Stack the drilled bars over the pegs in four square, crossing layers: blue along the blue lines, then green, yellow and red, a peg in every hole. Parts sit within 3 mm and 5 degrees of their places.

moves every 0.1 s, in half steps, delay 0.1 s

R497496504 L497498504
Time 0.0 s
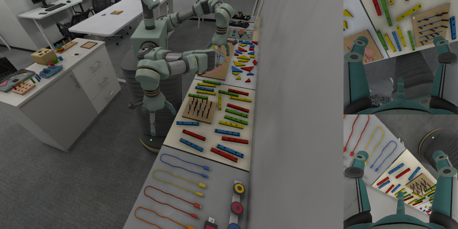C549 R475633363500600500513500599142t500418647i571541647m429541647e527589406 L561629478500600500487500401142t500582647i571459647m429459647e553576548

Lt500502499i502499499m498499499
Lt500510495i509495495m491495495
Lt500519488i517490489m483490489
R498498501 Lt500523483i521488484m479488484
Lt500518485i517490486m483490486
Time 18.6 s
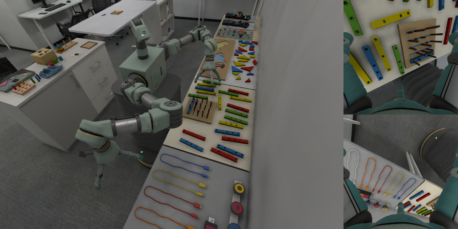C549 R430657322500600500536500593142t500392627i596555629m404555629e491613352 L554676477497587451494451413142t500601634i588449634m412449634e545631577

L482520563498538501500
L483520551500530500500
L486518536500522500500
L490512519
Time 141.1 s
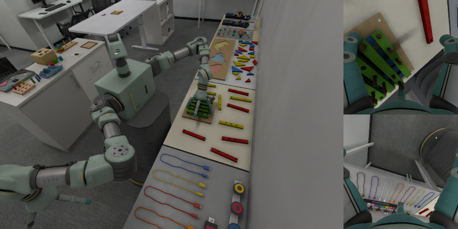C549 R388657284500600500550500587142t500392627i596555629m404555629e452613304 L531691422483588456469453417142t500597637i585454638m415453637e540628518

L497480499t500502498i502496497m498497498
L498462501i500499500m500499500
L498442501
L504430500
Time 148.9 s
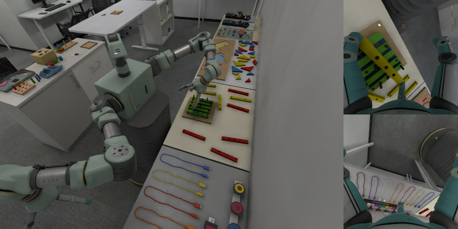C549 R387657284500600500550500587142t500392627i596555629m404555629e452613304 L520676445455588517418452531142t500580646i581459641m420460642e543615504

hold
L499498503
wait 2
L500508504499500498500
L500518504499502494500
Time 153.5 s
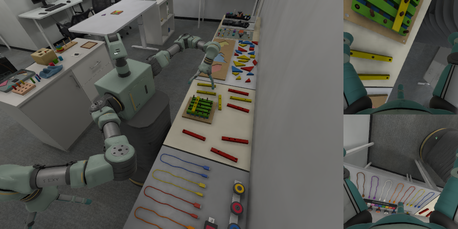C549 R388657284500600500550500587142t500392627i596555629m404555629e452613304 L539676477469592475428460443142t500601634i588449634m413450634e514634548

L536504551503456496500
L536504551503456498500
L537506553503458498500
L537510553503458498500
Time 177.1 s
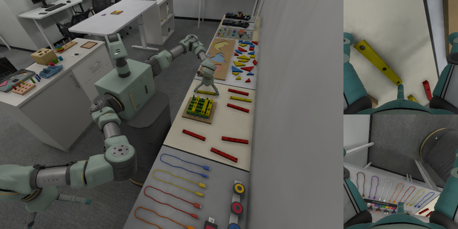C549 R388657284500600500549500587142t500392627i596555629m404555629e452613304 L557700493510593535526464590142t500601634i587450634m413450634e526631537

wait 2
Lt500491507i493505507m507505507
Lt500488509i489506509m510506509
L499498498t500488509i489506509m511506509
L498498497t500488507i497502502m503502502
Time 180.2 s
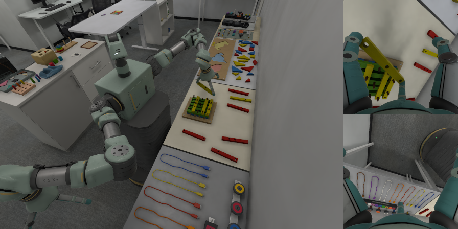C549 R388657284500600500549500587142t500392627i596555629m404555629e452613304 L555675468531593519580464549142t500580646i581459642m420460642e532617527

L488498447498546501500
L487498448500546500500
L484498447499546498500
L482500448499546498500
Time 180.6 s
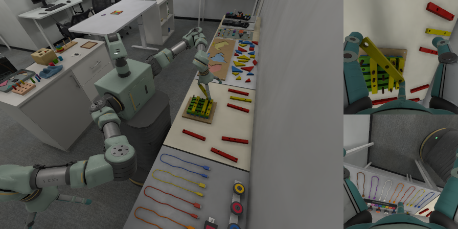C549 R388657284500600500549500587142t500392627i596555629m404555629e452613304 L553675458535593509590464523142t500580646i581459642m420460642e534614522

L481500446498544501500
L481500446498544501500
L481502446498546501500
L479504447500546500500
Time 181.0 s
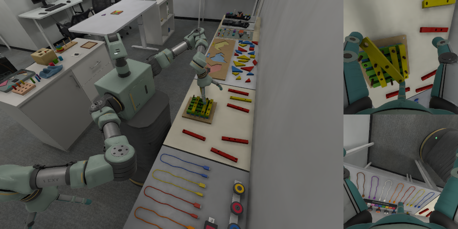C549 R388657284500600500550500587142t500392627i596555629m404555629e452613304 L550676447536593498593464496142t500580646i581459642m420460642e537614518

L480506449500544500500
L480506452500540500500
L483506461498532501500e510496476
L485506474498524501500
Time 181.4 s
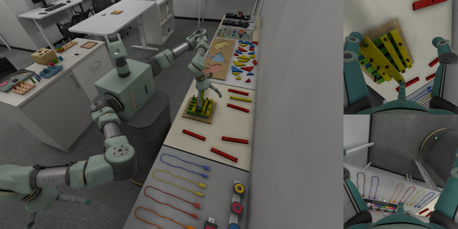C549 R388657284500600500549500587142t500392627i596555629m404555629e452613304 L546677438534593489589464473142t500580646i581459642m420460642e539613512

L492504486
L494500494500506500500
L497498499
hold
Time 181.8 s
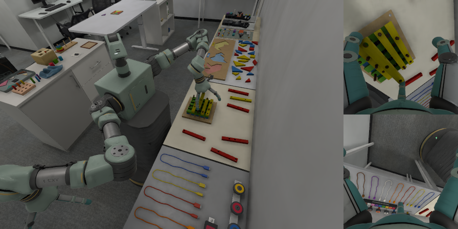C549 R387657284500600500550500587142t500392627i596555629m404555629e452613304 L545678435533593487587464467142t500580646i581459642m420460642e540613511

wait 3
L499500503
L499508503499500503500
L497518504
L497524504
L497524504501502502500
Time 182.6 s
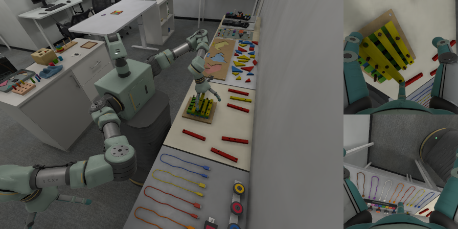C549 R387657284500600500550500587142t500392627i596555629m404555629e452613304 L545680436532594487588465467142t500580646i581459642m420460642e540615511

L499526503
L499530503
L499532503
L498530501
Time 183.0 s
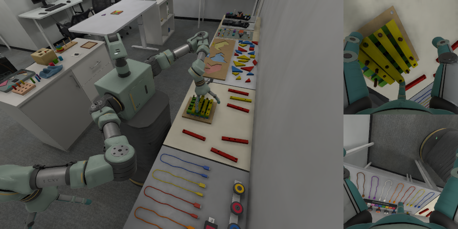C549 R387657284500600500549500587142t500392627i596555629m404555629e452613304 L545686436532594487588466466142t500580646i581459642m420460642e541618511

L498518501
hold
hold
hold
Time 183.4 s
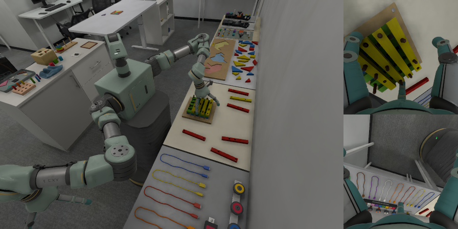C549 R388657284500600500549500587142t500392627i596555629m404555629e452613304 L545689436532594487588466466142t500580646i581460642m420460642e542619510

hold
Li485505506m515505506
L501500502t500503498i488503505m512503505
L503500501t500512494i498498500m502497500
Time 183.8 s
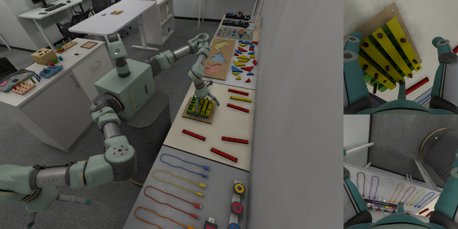C549 R387657284500600500550500587142t500392627i596555629m404555629e452613304 L545689436531594487588466466142t500580646i581460642m420461642e542619510

Lt500519489i506492494m495490494
L503498501t500517490i507492493m493489493
L502496499t500510493i507492493m493491492
L500482500i503495496m496496495
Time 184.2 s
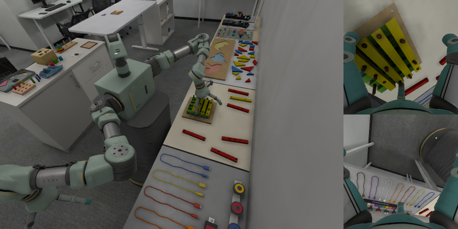C549 R388657284500600500550500587142t500392627i596555629m404555629e452613304 L546689436531594487588466466142t500599636i586453636m415451637e542620510

L500466500i500497499m499499498
L504450503500502500500
L509442504500506500500m499500500
L525448509500516500500
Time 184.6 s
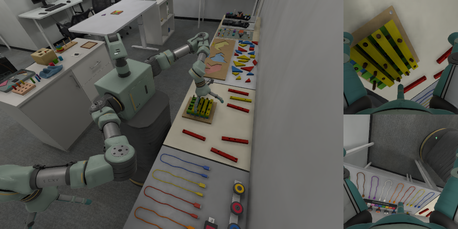C549 R388657284500600500549500587142t500392627i596555629m404555629e452613304 L547683435531594487588466466142t500601634i588449634m413450634e540616512

L544462512499528498500
L559478515499536498500
L564488517500540500500
L564492517500542500500e485512534
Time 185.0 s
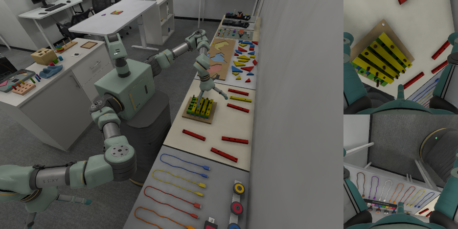C549 R387657284500600500550500587142t500392627i596555629m404555629e452613304 L555677437529594481580466451142t500601634i588449634m412449634e537617519

L563494518499544498500e487512526
L563496518499544498500e490510519
L562498520499544498500
L562498520499542498500
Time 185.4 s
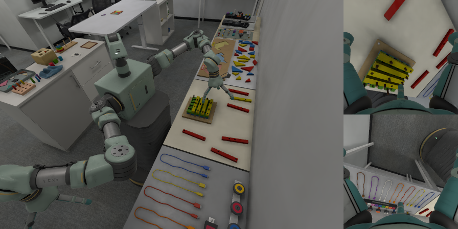C549 R388657284500600500550500587142t500392627i596555629m404555629e452613304 L567676440523594474564466431142t500601634i587449634m412450634e534619524

L560498521499542498500
L560498521499544498500
L558498522499544498500
L558498522499544498500
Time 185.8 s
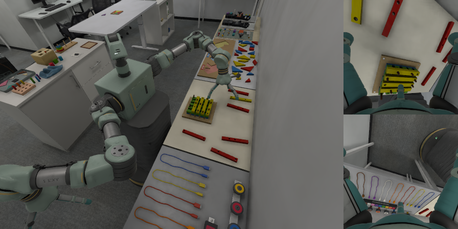C549 R388657284500600500549500587142t500392627i596555629m404555629e452613304 L578676443515594468542465417142t500601634i587449634m412450634e535621524

L558498525499542498500
L558500525501544497500
L556502526502544499500
L557504528502544499500
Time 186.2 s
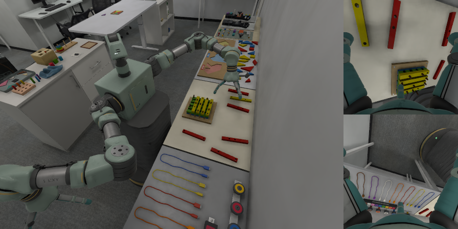C549 R388657284500600500549500587142t500392627i596555629m404555629e452613304 L590677448505594465515465408142t500601634i587449634m412450634e537621520

L557506528500542500500
L556508530499542498500
L556510530499542498500
L551514529499540498500
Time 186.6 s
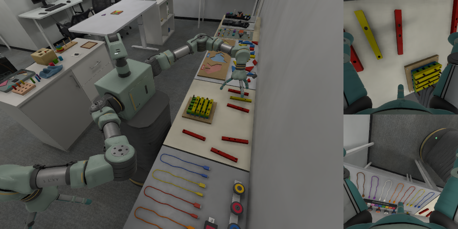C549 R388657284500600500549500587142t500392627i596555629m404555629e452613304 L599678453496593464493464407142t500601634i587449634m412450634e542622511

L544518526499536498500
L534520520499528498500
L522516515499518498500
L509510508502510499500
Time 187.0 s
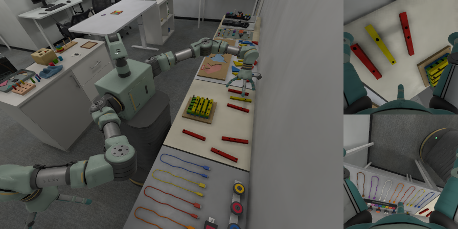C549 R388657284500600500549500587142t500392627i596555629m404555629e452613304 L607682457489593465473463411142t500601634i587449634m412450634e547625500

hold
hold
hold
hold
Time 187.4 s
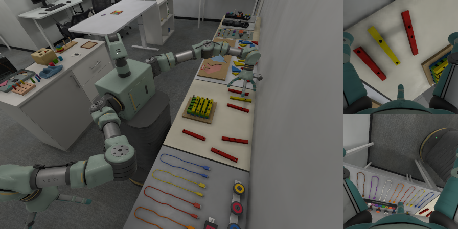C549 R388657284500600500550500587142t500392627i596555629m404555629e452613304 L608683458488593466471464411142t500601634i587449634m412450634e547625498

hold
hold
L495496498
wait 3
L499506489
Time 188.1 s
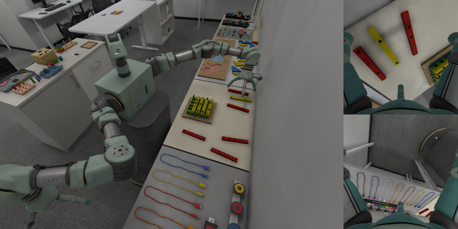C549 R388657284500600500550500587142t500392627i596555629m404555629e452613304 L608683458488593466471464411142t500601634i587449634m412450634e547625499

L500518479
L501540465
L502558462499500498500
L500566472
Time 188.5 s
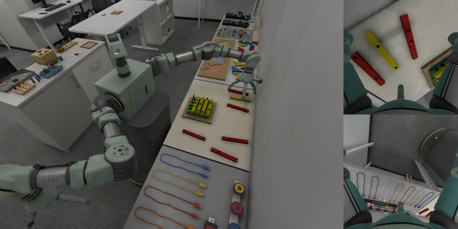C549 R388657284500600500550500587142t500392627i596555629m404555629e452613304 L609691452489593466471464411142t500601634i587449634m412450634e549628495

L499560487
L498546497
L497530499
hold
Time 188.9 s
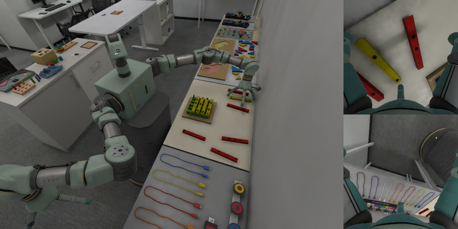C549 R388657284500600500549500587142t500392627i596555629m404555629e452613304 L609700450489593466471464411142t500601634i587449634m412450634e549634494

hold
L496498500
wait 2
L497496504t500496503i497502502m503502502
Lt500489509i490506508m510506508
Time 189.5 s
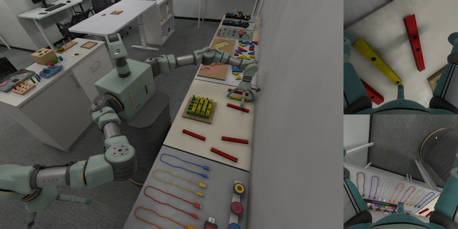C549 R388657284500600500550500587142t500392627i596555629m404555629e452613304 L609700450489593466471464411142t500600634i587450635m413450635e549634494

L498496505t500489508
Lt500489507i489506508m511506508
L497498504t500489506i500499500m500499500
Lm499498499
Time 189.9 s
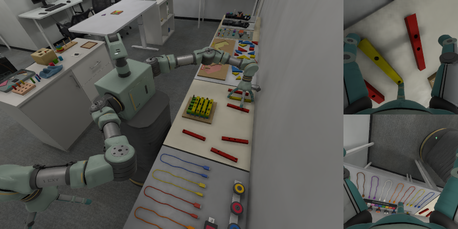C549 R388657284500600500550500587142t500392627i596555629m404555629e452613304 L609700451489593466471464411142t500586644i582454640m418455640e549634494

Lt500493502
L497498502t500505497i493503504m507503504
Lt500503498i489506506m512506506
Lt500499500i484509508m516508508
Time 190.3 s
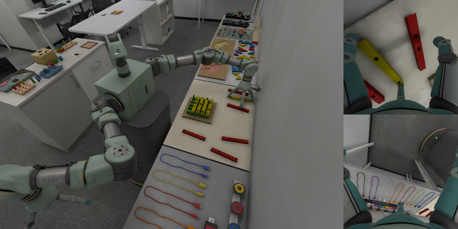C549 R388657284500600500550500587142t500392627i596555629m404555629e452613304 L609700451489593466471464411142t500585644i582455640m419455640e549634494

Lm515507507
hold
Lm515504506
L498490501
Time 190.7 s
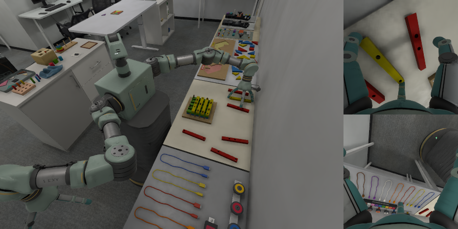C549 R388657284500600500549500587142t500392627i596555629m404555629e452613304 L609700451489593466471464411142t500580646i581458641m419458641e549634494

L498474501
L494446501500502500500
L488414500500504500500
L469398497500512500500
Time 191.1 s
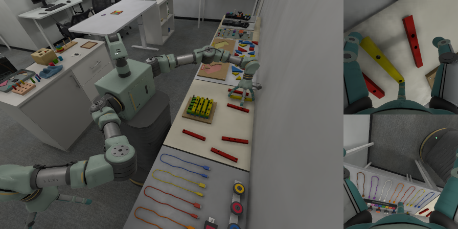C549 R388657284500600500549500587142t500392627i596555629m404555629e452613304 L609692451489593466470464412142t500580646i581459641m420459642e549630495

L444398495500524500500e485434527
L420418492500534500500
L406442491500542500500
L399468492501544502500
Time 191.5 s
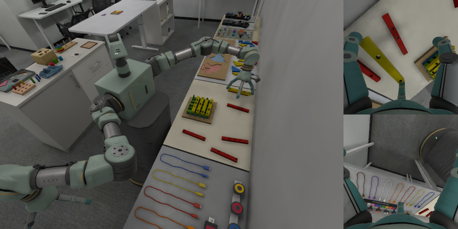C549 R387657284500600500550500587142t500392627i596555629m404555629e452613304 L596677450483593469454464419142t500580646i581459641m420459642e545619503

L398486493501546502500
L399494492501544502500
L400496494498544501500
L400496494498544501500
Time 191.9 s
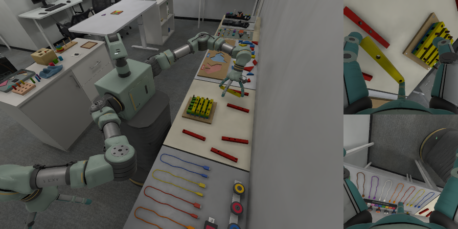C549 R388657284500600500550500587142t500392627i596555629m404555629e452613304 L578675448475594475433465435142t500580646i581459641m420459642e541617511

L401496496500546500500
L403498495501546502500
L404498497501546502500
L405498498501544502500
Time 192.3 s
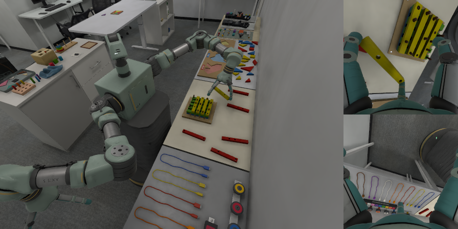C549 R388657284500600500550500587142t500392627i596555629m404555629e452613304 L560675448469594484417465457142t500580646i581459641m420459642e539616516

L407498497500544500500
L408498499500544500500e497490499
L409498498500546500500e499484494
L409500498500546500500
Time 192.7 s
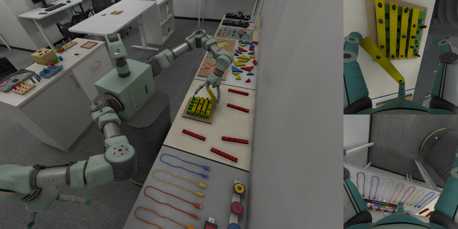C549 R388657284500600500550500587142t500392627i596555629m404555629e452613304 L541675447466594495407465486142t500580646i581459641m420459642e537615517

L410500500501544502500
L412502499501544502500
L415502500500544500500
L419504499498544501500
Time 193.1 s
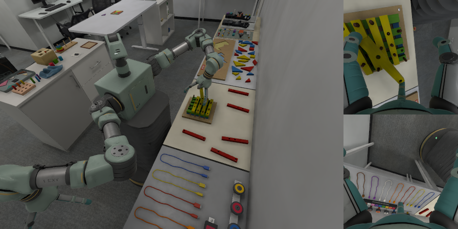C549 R388657284500600500550500587142t500392627i596555629m404555629e452613304 L527676447465594504407465509142t500580646i581459641m420459642e538613514

L424506499498540501500
L438508500501532502500
L454508500500524500500
L472506500500514500500
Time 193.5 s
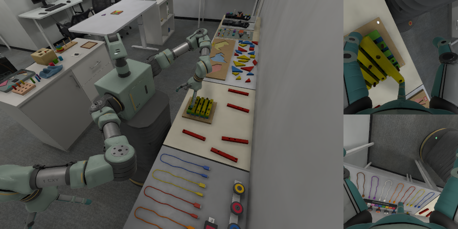C549 R387657284500600500550500587142t500392627i596555629m404555629e452613304 L515678447467594512411465530142t500580646i581459641m420459642e540612510

hold
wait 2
L499498503
hold
hold
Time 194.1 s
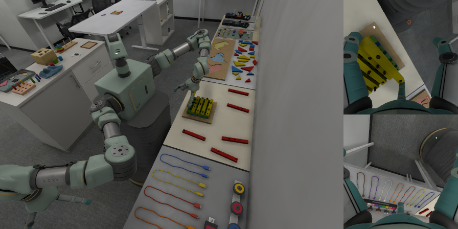C549 R388657284500600500550500587142t500392627i596555629m404555629e452613304 L514678447467594512412465532142t500580646i581459641m420459642e540612509

L499498503
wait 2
L499498503
hold
L499502503
L497510504498502497500
L497520504496502493500
L497522504
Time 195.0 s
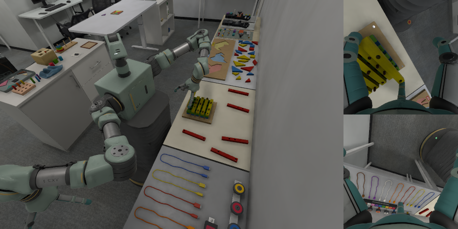C549 R388657284500600500550500587142t500392627i596555629m404555629e452613304 L514680448468594512412466533142t500580646i581459641m420459642e541613510

L497524504
L499526503
L498530501e506510494
L498532501
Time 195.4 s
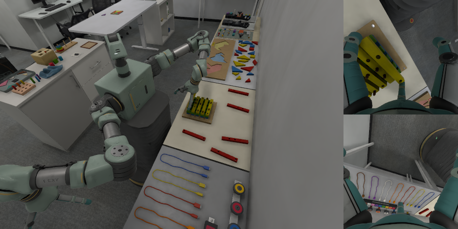C549 R388657284500600500550500587142t500392627i596555629m404555629e452613304 L514685448470595511411468533142t500580646i581459641m420459642e541616510

L498528501
L499518503
hold
hold
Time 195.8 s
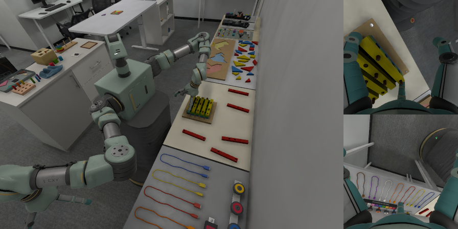C549 R388657284500600500550500587142t500392627i596555629m404555629e452613304 L514689448470595511411468533142t500580646i581459641m420459642e542617509

hold
hold
hold
L497498502t500501499i487504505m512503505
Lt500509496i495499502m504499501
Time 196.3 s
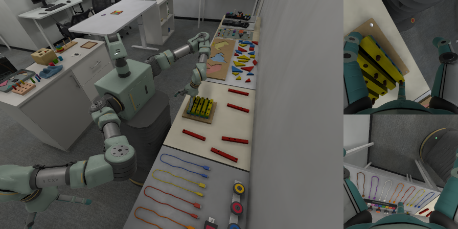C549 R387657284500600500550500587142t500392627i596555629m404555629e452613304 L514689448470595511411468533142t500580646i581459641m420459642e542617509

L495498503t500517491i504494496m496494496
Lt500518489i507492493m492492493
L495498503t500512492i507492493m493492493
L497496502i504494495m495494495
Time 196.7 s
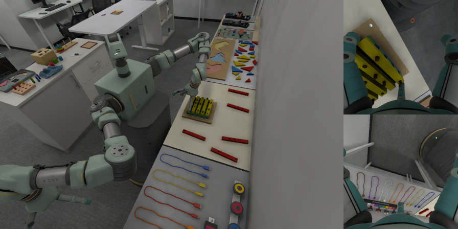C549 R388657284500600500549500587142t500392627i596555629m404555629e452613304 L513689448470595511411468533142t500598636i586453637m415453637e542617509

L497482502i501497498m499497498
L498466501500498500500m500499500
L504448500500496500500
L512442498500492500500
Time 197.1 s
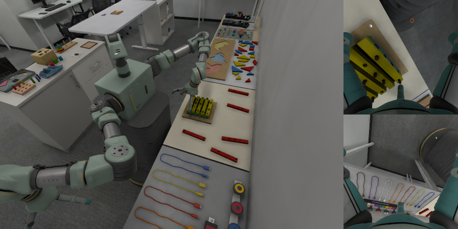C549 R388657284500600500549500587142t500392627i596555629m404555629e452613304 L513686448470595511411468533142t500601634i587449634m412449634e541615510

L532448496499482503500
L553462493500472504500
L570476490501462506500
L580486487501458506500
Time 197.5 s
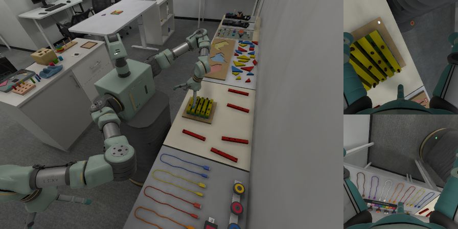C549 R387657284500600500550500587142t500392627i596555629m404555629e452613304 L520677447467594507408467521142t500601634i587449634m412449634e539613513

L584492487501456506500e502502499
L584496487501456506500
L584496487500456504500
L584496487500456504500
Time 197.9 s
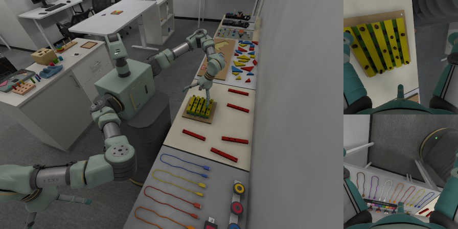C549 R388657284500600500549500587142t500392627i596555629m404555629e452613304 L537676443462592497408462491142t500601634i587449634m412449634e539614513

L589496487498458505500
L589496487498458505500
L592498487497456504500
L592496487497456504500
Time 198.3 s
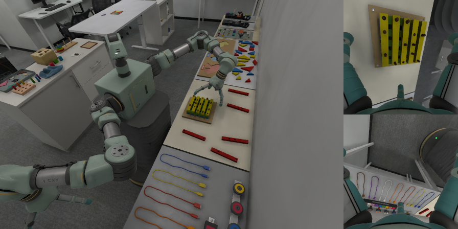C549 R388657284500600500549500587142t500392627i596555629m404555629e452613304 L552676441461591487414458470142t500601634i587449634m412449634e541616510

L593498489497456504500
L593498489497456504500
L594502491497456504500
L594504491495456503500
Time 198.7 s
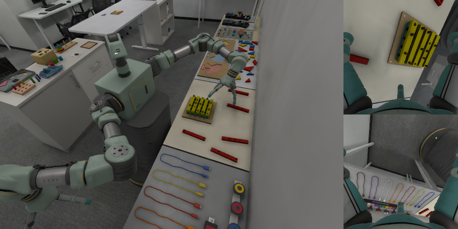C549 R388657284500600500549500587142t500392627i596555629m404555629e452613304 L570676438463590475427455448142t500601634i587449634m412449634e544618505

L595508493495456503500
L595510493495456503500
L588514494497460502500
L578518495497464502500
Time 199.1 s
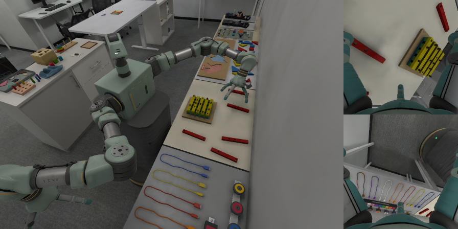C549 R388657284500600500549500587142t500392627i596555629m404555629e452613304 L588677436469588463446452431142t500601634i587449634m412449634e547622497

L560520496497472499500
L541518500497480499500
L521510500
hold
